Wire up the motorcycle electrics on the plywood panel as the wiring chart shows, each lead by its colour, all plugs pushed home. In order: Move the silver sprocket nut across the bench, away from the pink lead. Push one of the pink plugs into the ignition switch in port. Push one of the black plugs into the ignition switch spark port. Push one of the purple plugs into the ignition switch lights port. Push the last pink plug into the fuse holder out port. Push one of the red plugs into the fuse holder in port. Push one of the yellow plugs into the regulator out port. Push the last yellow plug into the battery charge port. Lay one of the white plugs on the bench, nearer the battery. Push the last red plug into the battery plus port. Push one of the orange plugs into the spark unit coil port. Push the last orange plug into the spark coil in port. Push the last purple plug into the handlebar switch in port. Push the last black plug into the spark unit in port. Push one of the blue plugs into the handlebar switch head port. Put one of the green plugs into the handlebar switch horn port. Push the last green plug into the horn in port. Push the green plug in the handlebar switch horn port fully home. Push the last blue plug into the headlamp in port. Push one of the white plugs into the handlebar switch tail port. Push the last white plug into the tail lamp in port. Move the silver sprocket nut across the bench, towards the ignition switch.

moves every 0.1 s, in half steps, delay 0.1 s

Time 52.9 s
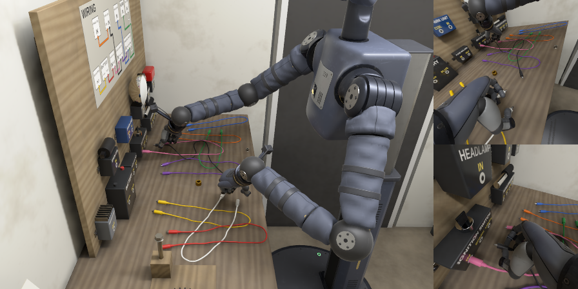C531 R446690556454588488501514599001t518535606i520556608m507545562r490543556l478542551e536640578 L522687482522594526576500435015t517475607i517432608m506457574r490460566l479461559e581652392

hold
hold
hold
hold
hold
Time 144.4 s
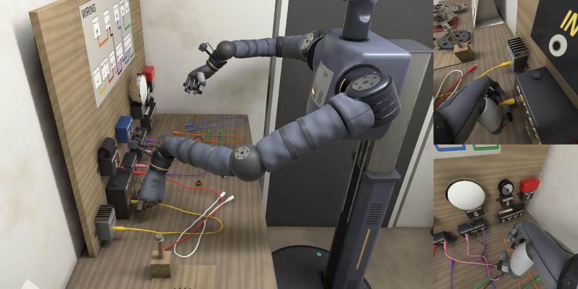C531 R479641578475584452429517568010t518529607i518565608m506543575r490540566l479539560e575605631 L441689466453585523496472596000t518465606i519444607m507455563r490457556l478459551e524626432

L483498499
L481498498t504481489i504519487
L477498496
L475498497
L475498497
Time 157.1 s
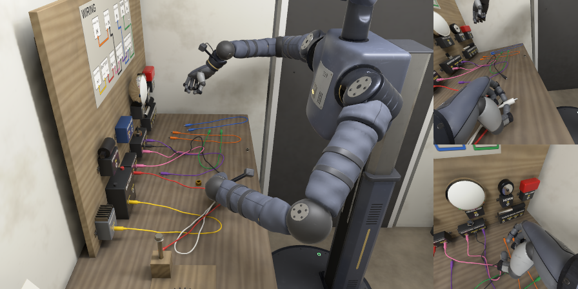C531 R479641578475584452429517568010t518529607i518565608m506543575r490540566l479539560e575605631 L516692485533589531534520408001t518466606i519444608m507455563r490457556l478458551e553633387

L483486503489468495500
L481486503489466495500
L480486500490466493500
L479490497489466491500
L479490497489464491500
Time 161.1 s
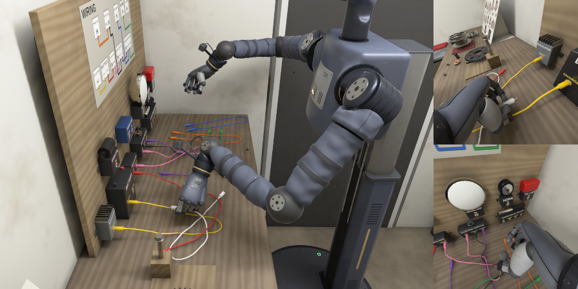C531 R479641578475584452429517568010t518529607i518565608m506543575r490540566l479539560e575605631 L473691458457590502502498600001t518466606i519444608m507455563r490457556l478458551e547651425

L484532477
L488530482e499498493
L495524487t502496498
L498516495
L498512499t501497499i501504498
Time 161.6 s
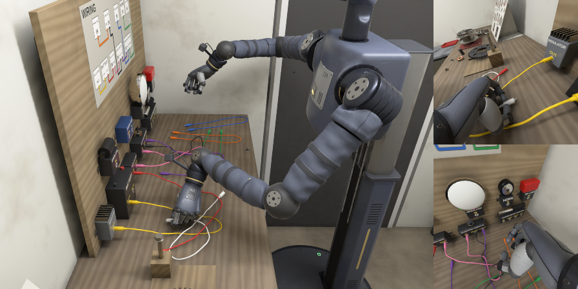C531 R479641578475584452429517568010t518529607i518565608m506543575r490540566l479539560e575605631 L470698453458591498496500600001t519466607i519444608m507455563r490457556l478458551e547651425

Lt499499499i500501499
Lt499501500i500499500
Lt499502500i499498500
Lt500504500i500496500
Lt500505501i500495500
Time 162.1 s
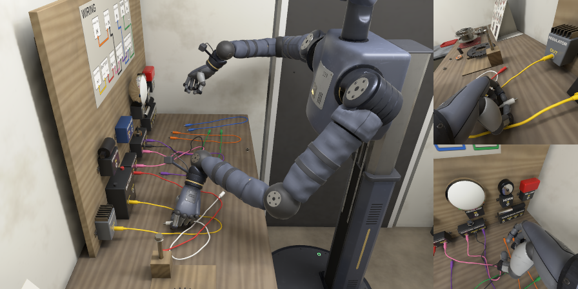C531 R479641578475584452429517568010t518529607i518565608m506543575r490540566l479539560e575605631 L470699454458591498496500600004t518468606i518443608m507455563r490457556l478458551e547651425

Lt499505500i499493500m500501505r500502504l500502504
Lt499501500m500500506r500501504l500501503
Lm500500506r500502507l501502505
Lm500500505l500500503
Lm500501505r500501505l500500503
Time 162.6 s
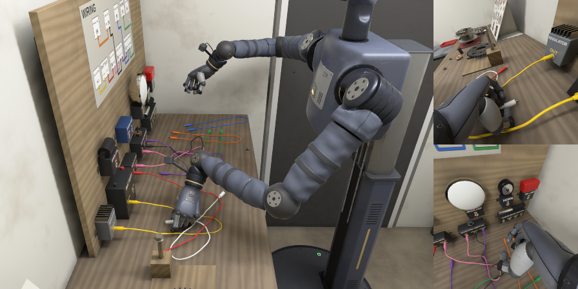C531 R479641578475584452429517568010t518529607i518565608m506543575r490540566l479539560e575605631 L470699454458591498496500600012t518472607i517435608m507455569r490459561l478460554e547651425

Lr500500502l500500502
L500498500r500500502
L502486501l500500501
L504472502l500500501
L509460504
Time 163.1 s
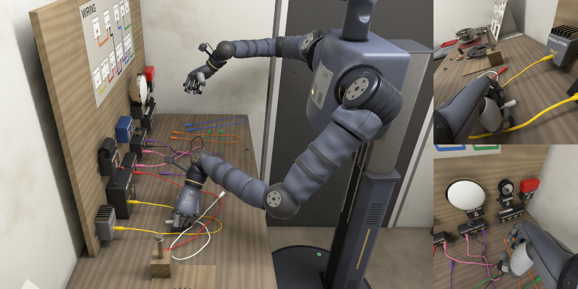C531 R479641578475584452429517568010t518529607i518565608m506543575r490540566l479539560e575605631 L470697454458591498496500600011t518471607i517435608m507456574r490460566l478460558e547651425

L515454507l501501501
L520460509
L524470511
L520482509
L514490508
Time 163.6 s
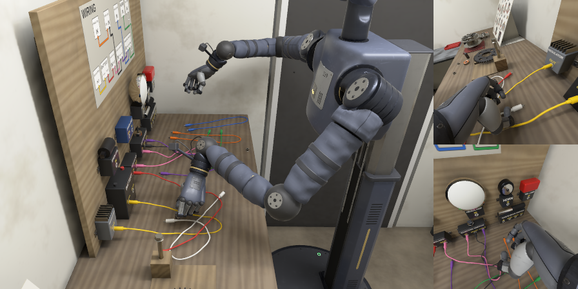C531 R479641578475584452429517568010t518529607i518565608m506543575r490540566l479539560e575605631 L475687456457590498496500600011t517471607i517435608m507456574r490460566l479461559e547651423

hold
L504500502
hold
hold
hold
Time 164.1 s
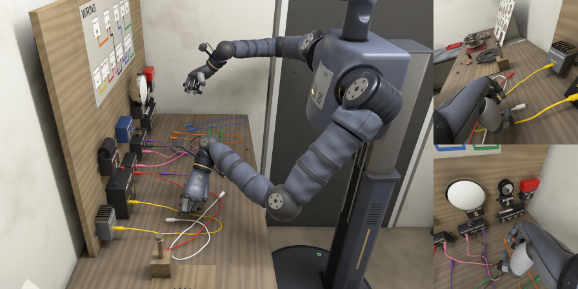C531 R479641578475584452429517568010t518529607i518565608m506543575r490540566l479539560e575605631 L476686457458591498496500600011t517471607i517435608m507456574r490460566l479461559e548651424

hold
hold
hold
hold
hold
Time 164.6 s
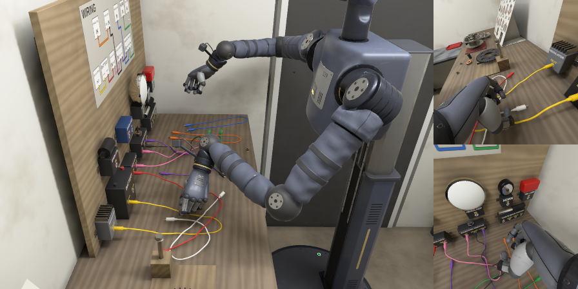C531 R479641578475584452429517568010t518529607i518565608m506543575r490540566l479539560e575605631 L476686457458591498496500600011t517471607i517435608m507456574r490460566l479461559e548651424

hold
hold
hold
hold
L496480500501494503500e532530547
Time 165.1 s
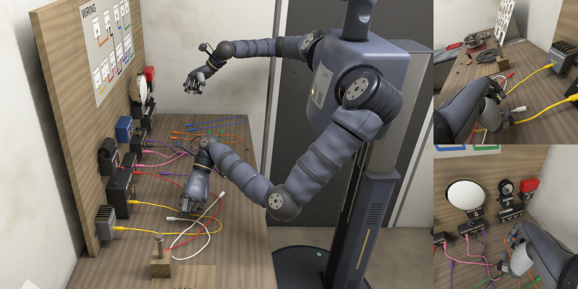C531 R479641578475584452429517568010t518529607i518565608m506543575r490540566l479539560e575605631 L476686457458591498496500600011t518471607i517435608m507456574r490460566l479461559e548651424

L493462490501484503500e553546583
L496462470498474504500e541532584
L490466454498466505500e519514570
L484478442498462505500e501502551
L479492438497462507500e489492530
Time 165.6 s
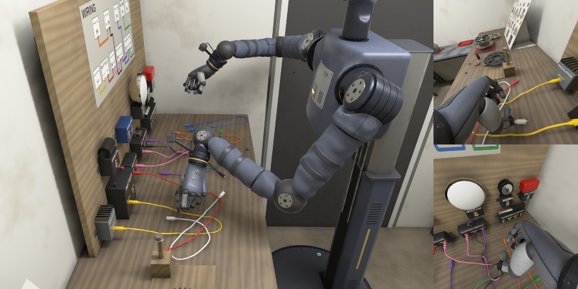C531 R479641578475584452429517568010t518529607i518565608m506543575r490540566l479539560e575605631 L474678449456589489475499597011t517471607i517435608m507456574r490460566l479461559e555658442

L479504438497462507500e480486511
L482516442497462507500e474484499
L485526451496468505500e474484490
L488534464497474503500e478486495
L493534477498480504500e484490497
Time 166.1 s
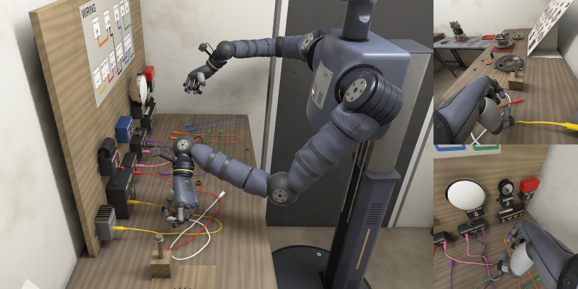C531 R479641578475584452429517568010t518529607i518565608m506543575r490540566l479539560e575605631 L469682433458586472445500583011t517471607i517435608m507456574r490460566l479461559e549654443

L498530490499486502500e489492500
L500518496
L502506501500498500500
hold
L500500500
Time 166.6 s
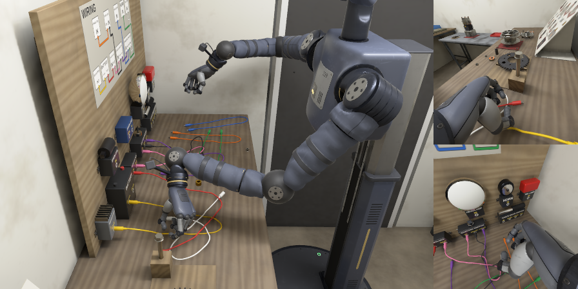C531 R479641578475584452429517568010t518529607i518565608m506543575r490540566l479539560e575605631 L469687431460586468437500578011t517471607i517435608m507456574r490460566l479461559e547653443

hold
hold
L493504486
L488512473
L486530467
L485546469
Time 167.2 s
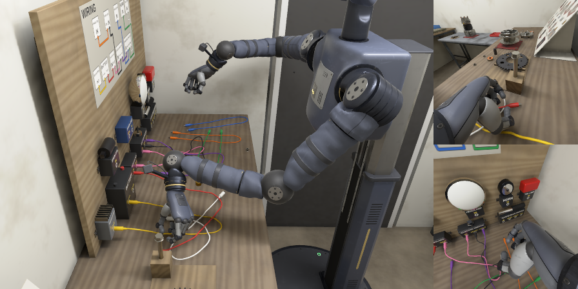C531 R479641578475584452429517568010t518529607i518565608m506543575r490540566l479539560e575605631 L467691426460586468437500578011t517471607i517435608m507456574r490460566l479461559e546652441

L491544481
L498532495
L502524501
L502518501
L500514500
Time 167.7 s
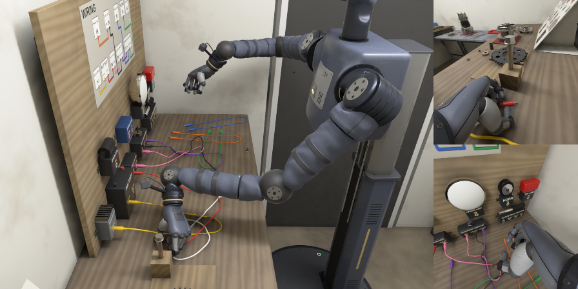C531 R479641578475584452429517568010t518529607i518565608m506543575r490540566l479539560e575605631 L466699424460586468437500578011t517471607i517435608m507456574r490460566l479461559e546652442

L500510500
L500506500
hold
L500506500500500500500
Lt500496500i501504500
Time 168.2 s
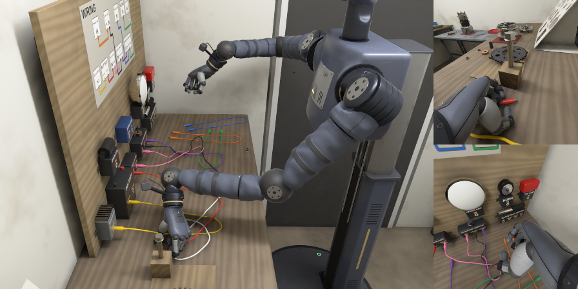C531 R479641578475584452429517568010t518529607i518565608m506543575r490540566l479539560e575605631 L465700424460586468437500578010t518471606i518435608m507456574r490460566l479461559e546652442

Lt500495500i501505500
Li501505500
Li500505500
Li500505500
Lt499498500i500502500
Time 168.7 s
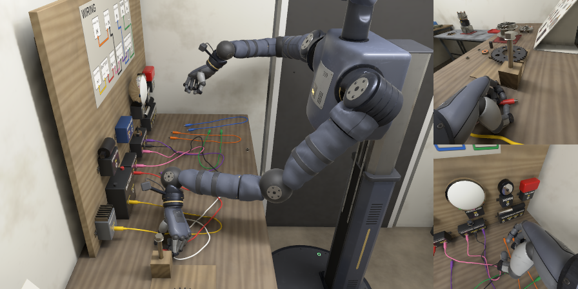C531 R479641578475584452429517568010t518529607i518565608m506543575r490540566l479539560e575605631 L465700424460585467437500578003t518467606i518442608m507456574r490460566l479461559e546652442

Lt499499499i500503499
Lt500494497i501507497m500500498r500500498l500500498
Lt501490495i502511494m500500497r500500497
Lt501489494i502511494m500500497r500500497l501500497
Lt501489495m500500497r500500497
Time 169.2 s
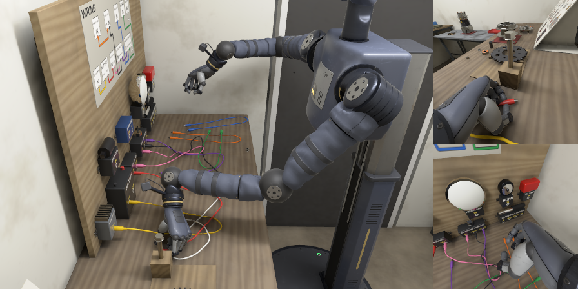C531 R479641578475584452429517568010t518529607i518565608m506543575r490540566l479539560e575605631 L465700424460586468437500578000t518466606i519444607m507456571r490460563l479461557e546652442

Li502510495m500500497r500500497l501499498
Lt500489495m500500497r500500497l500500498
Lm500500497r500500497l500500498
L501502498
L501498498t500488494m500500497r500499497l500499498
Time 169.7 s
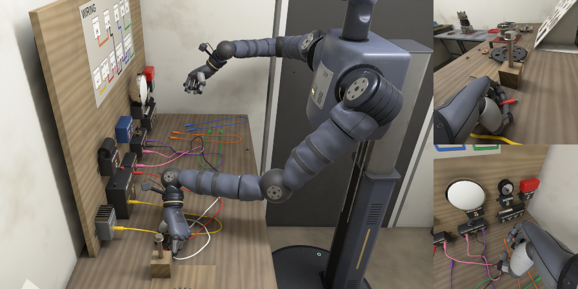C531 R479641578475584452429517568010t518529607i518565608m506543575r490540566l479539560e575605631 L465700424460586468437500578000t518465606i519444607m507456566r490460559l479461554e546652442

L501492498
L500484500t501490495i502509495m500499498l500499498
L500476500t500494497i501506497m500499498r499499499
L500472500t500495498i500505498l500499499
L500472500r500498499
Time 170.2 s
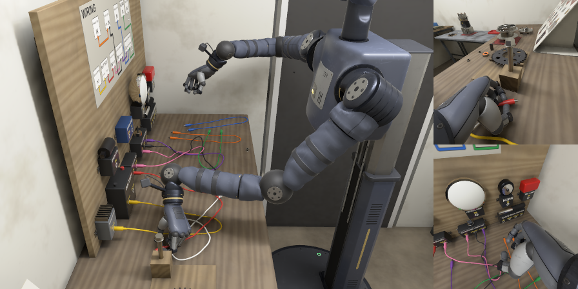C531 R479641578475584452429517568010t518529607i518565608m506543575r490540566l479539560e575605631 L465696424460586468437500578001t518466606i519444607m507455563r490459557l478459551e546652441

L501482498i501505498
L501494498
hold
hold
L500488500506502505500
L502474501515506511500
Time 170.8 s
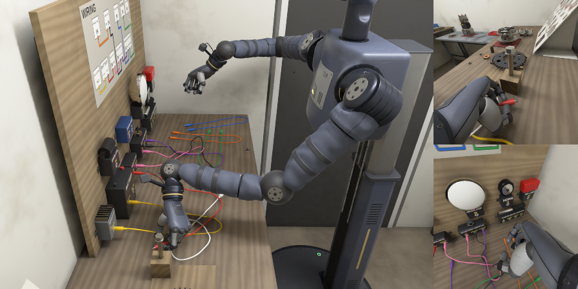C531 R479641578475584452429517568010t518529607i518565608m506543575r490540566l479539560e575605631 L465693424459586468437499578001t518466607i519444608m507455563r490457556l478458551e547653440

L504466502521510516500e532522473
L505462502524512520500e535522470
L507460503526512520500
L508462506528514521500
L509464509529514519500
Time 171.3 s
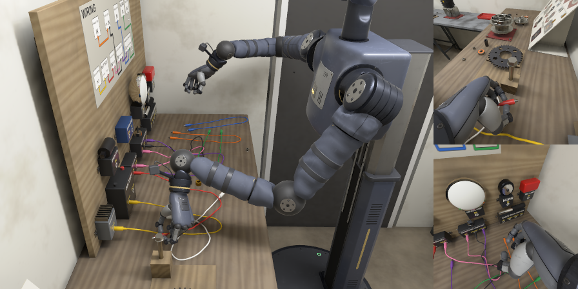C531 R479641578475584452429517568010t518529607i518565608m506543575r490540566l479539560e575605631 L466683426443582491448472581001t518466607i519444608m507455563r490457556l478458551e557659434

L511466509529514518500
L511464509529516518500
L510462511530518516500e525510474
L509460519528520515500e516502455
L506460531525522513500t500494497i501506497r499499500e509494445
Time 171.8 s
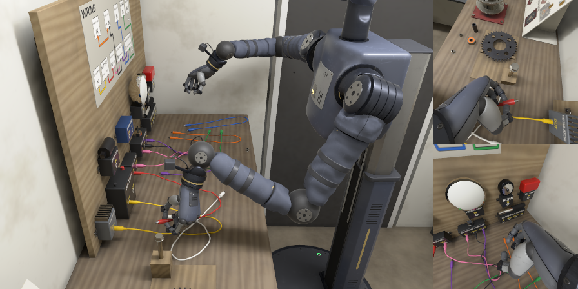C531 R479641578475584452429517568010t518529607i518565608m506543575r490540566l479539560e575605631 L468673429431570519465445576001t518466607i519444608m507455563r490457556l478458551e563662431

L503456547518528508500t500492496i501507496e493486447
L499452561511532505500t501491495i502508495e479484469
L494454572497532503500t501490495i502509495e466484498
L488458580485532500500t501491496i501508496e454478510
L487462588482524501500t501494497i500505498e442468507
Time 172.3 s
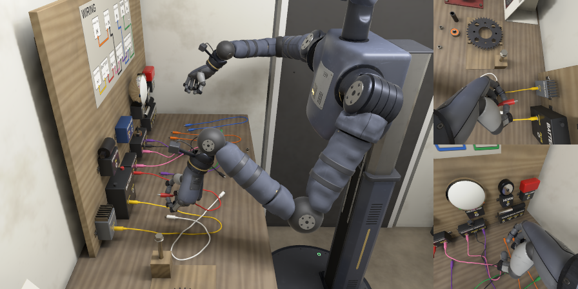C531 R479641578475584452429517568010t518529607i518565608m506543575r490540566l479539560e575605631 L468659447436562546492436576001t517466606i519444607m507455563r490457556l478458551e558657422

L483464596486516502500e435462508
L482474599493510501500e433458514
L482488599498504499500e443464529
L481518590i501506497e469482545
L485550579t500492496i501507496e494502548
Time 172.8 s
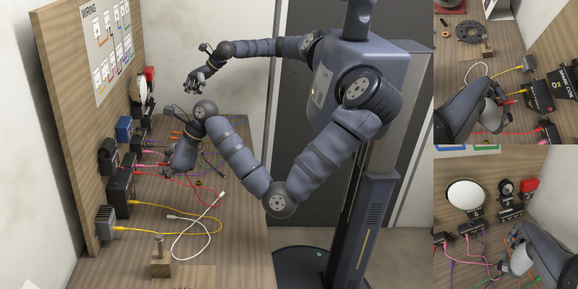C531 R479641578475584452429517568010t518529607i518565608m506543575r490540566l479539560e575605631 L463654473441566546501443582001t518466607i519444608m507455563r490457556l478458551e543648429

L489578548t500494497i501506497e516516529
L494598519t501492496i502507496e529524509
L491606500t501491496i502508496e531524499
L485604493t501490495i501509495e525518498
L472584494t501489494i501510494e506506505
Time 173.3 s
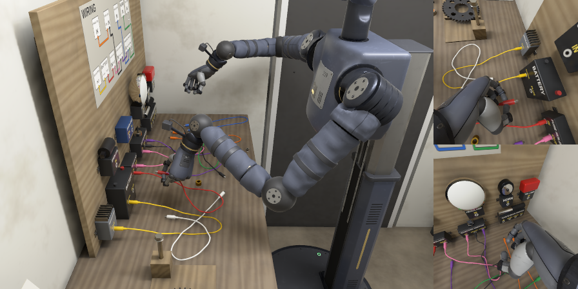C531 R479641578475584452429517568010t518529607i518565608m506543575r490540566l479539560e575605631 L460677482442566547500443582001t517466607i520445607m507455563r490457556l478458551e548653433

L460558495t501488493i502511494
L460530497
L463512499
L472504498
L481500498t501489494i500509495
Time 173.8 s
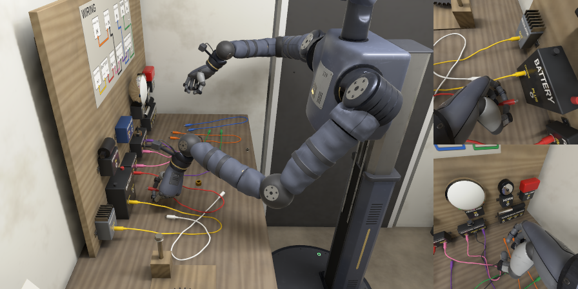C531 R479641578475584452429517568010t518529607i518565608m506543575r490540566l479539560e575605631 L451688482442566547501443582001t517466607i520445607m507455563r490457556l478458551e545651436

L492500499t501490495i500508496
Lt501494497i501505498r500500499
hold
hold
hold
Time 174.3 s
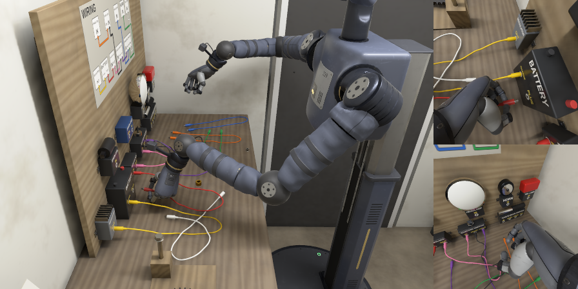C531 R479641578475584452429517568010t518529607i518565608m506543575r490540566l479539560e575605631 L448688482441566547501443582001t517466607i519444608m507455563r490457556l478458551e543650437

L489502500500496496500
L479504502501490492500
L476504505502488490500
L480504504502490490500
L484502502501494492500
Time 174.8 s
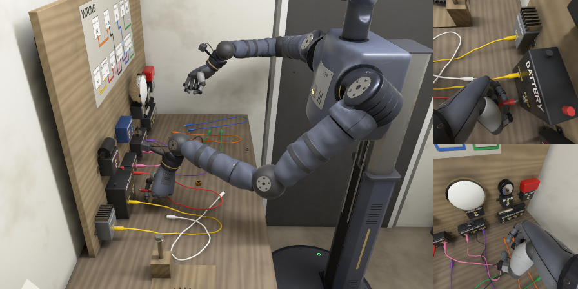C531 R479641578475584452429517568010t518529607i518565608m506543575r490540566l479539560e575605631 L445689482442569544493442581001t517466607i520444608m507455563r490457556l478458551e539647441

L489500500
L491498500e489488500
L491498500e488488492
L494500499e490490493
L494500499e492492494
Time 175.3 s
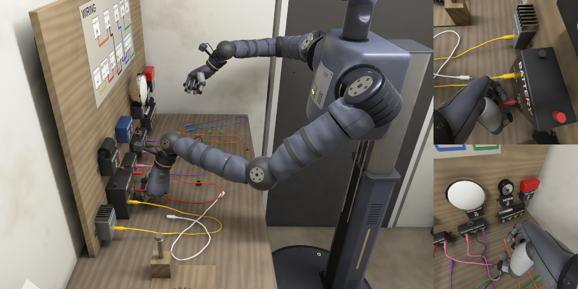C531 R479641578475584452429517568010t518529607i518565608m506543575r490540566l479539560e575605631 L441690482444570543489442580001t517466607i520444608m507455563r490457556l478458551e535642443

L495496498e495492496
L495496496t501492497i500507497
L495496498t502491496i501508496
L495496498t502490495i502509495
Lt502489494i502510494
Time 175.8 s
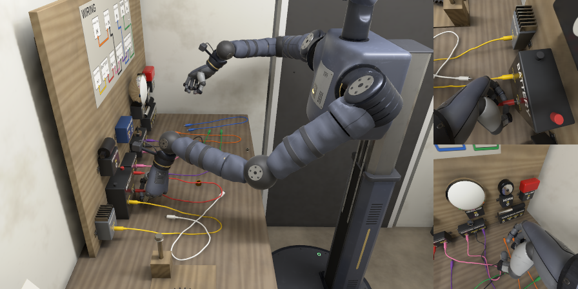C531 R479641578475584452429517568010t518529607i518565608m506543575r490540566l479539560e575605631 L441689482444570543489442580001t517466607i519444608m507455563r490457556l478458551e534641443

Lt502488494i501511494
Lt502487493
L496498498i502511493
hold
hold
